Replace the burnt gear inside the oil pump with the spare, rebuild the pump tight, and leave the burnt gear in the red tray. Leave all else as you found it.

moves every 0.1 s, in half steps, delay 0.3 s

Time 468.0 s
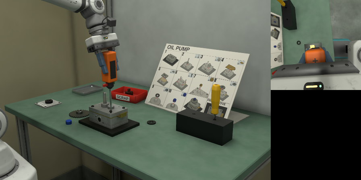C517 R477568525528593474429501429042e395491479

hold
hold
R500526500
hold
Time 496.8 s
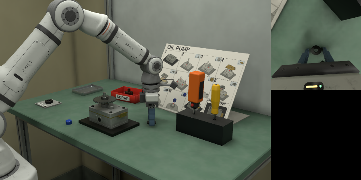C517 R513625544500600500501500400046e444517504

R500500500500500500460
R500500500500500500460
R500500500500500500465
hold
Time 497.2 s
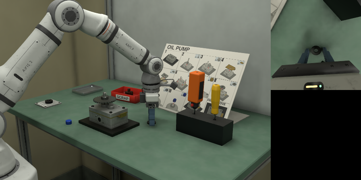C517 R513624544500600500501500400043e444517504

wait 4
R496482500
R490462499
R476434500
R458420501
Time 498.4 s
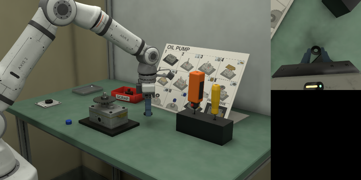C517 R508613544500600500501500400034e437511502

R406440504
R402450504
R402466504
R410482502
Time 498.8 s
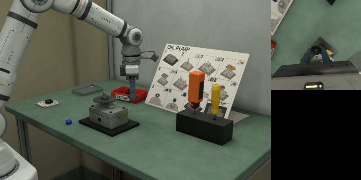C517 R493596544501600500501500400034e422501496

R436500502
R462510502
R484510501
hold
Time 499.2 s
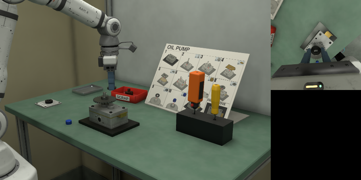C517 R473588545501600500501500400034e407494489

hold
hold
R502508500
R502516500
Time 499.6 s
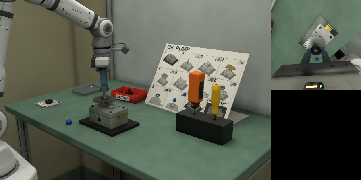C517 R468590545500600500501500400034e405494488

R502522500
R500522500
R498520500
R500518500
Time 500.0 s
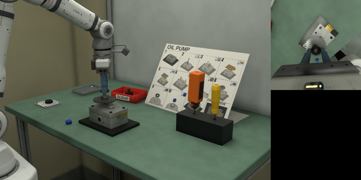C517 R468592545500600500501500400034e405494489

R500510500
hold
hold
R500502500500500500514
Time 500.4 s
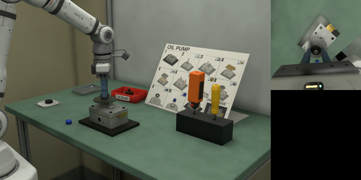C517 R468596545500600500501500400034e407494490

hold
hold
hold
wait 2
R500490500
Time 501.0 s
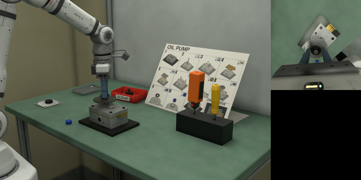C517 R468596545500600500501500400043e407494490

R500474500
R494460500
R482456499
R460470501500500500495
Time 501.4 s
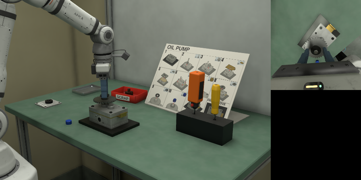C517 R468595545500600500501500400048e407494490

R436496502
R420526501500500500492
R416552501
R418568501500500502500
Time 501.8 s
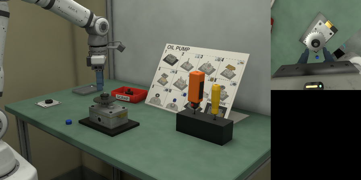C517 R463588545500600500501500400048e402493486

R424576501
R428576501500500502497
R434572500
R446558501500500500500
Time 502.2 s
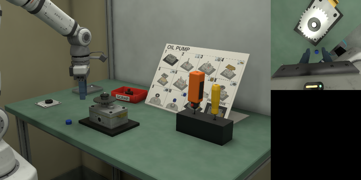C517 R446599546500600500501500400040e396492484

R462542500
R478524501
R490510499
hold
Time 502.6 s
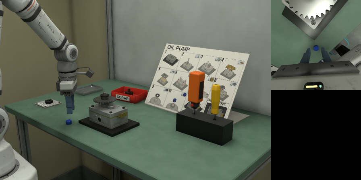C517 R433613546500600500501500400037e396492487

hold
hold
R500518500
R500536500
R500544500
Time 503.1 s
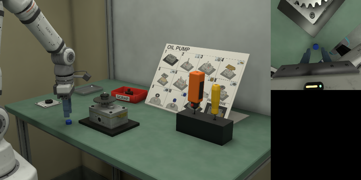C517 R431615546500600500501500400037e396492488

R500538500
R500524500
hold
R500500500
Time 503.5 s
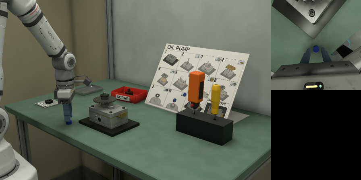C517 R431621546500600500501500400037e399493493

R500498500500500500463
hold
R500500500
hold
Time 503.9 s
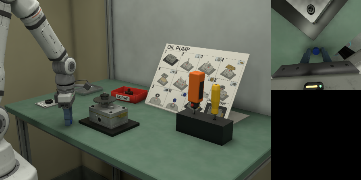C517 R431624546500600500501500400037e400494495

hold
hold
hold
hold
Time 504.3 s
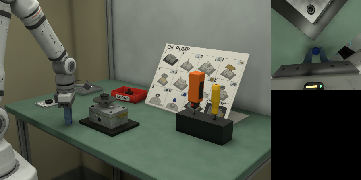C517 R431624546500600500501500400023e400494495

R502484500
R506466500
R522444499
R538430498
R550420499
R554416499
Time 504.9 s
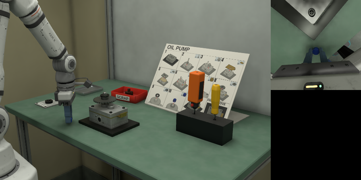C517 R432621546500600500501500400023e399493493

R560416500
R566418498
R574428499
R580442499
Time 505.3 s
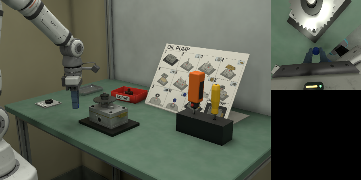C517 R441605546500600500501500400023e396492485

R582466499
R576484499
R556502500
R532510500
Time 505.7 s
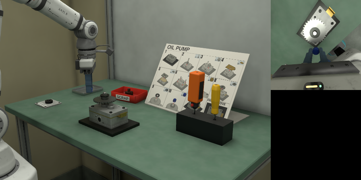C517 R458589546500600500501500400023e400492485

R514510499
hold
hold
hold
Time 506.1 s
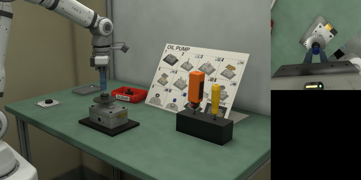C517 R468589545500600500501500400023e405494488

R498508500
R498516500
R500518500
R500516500
R500514500
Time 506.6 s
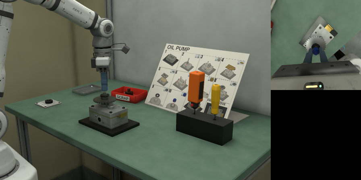C517 R468590545500600500501500400023e405494488

R500516500
R500516500
R500518500
R500518500
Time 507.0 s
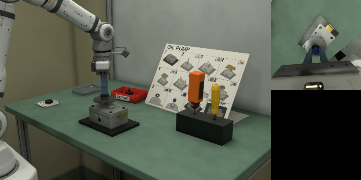C517 R468594545500600500501500400023e406494489

hold
hold
R500512500
R500506500
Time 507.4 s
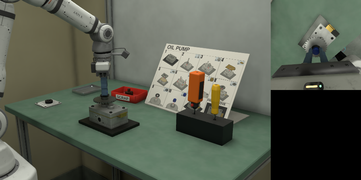C517 R468594545501600500501500400023e406494490

R500502500
R500498500
R500496500
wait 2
R500496500500500500513
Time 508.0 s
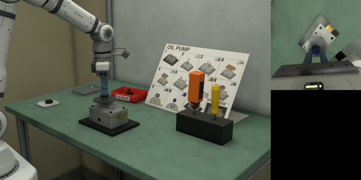C517 R468594545500600500501500400023e406494489

hold
hold
hold
R500490500500500500509
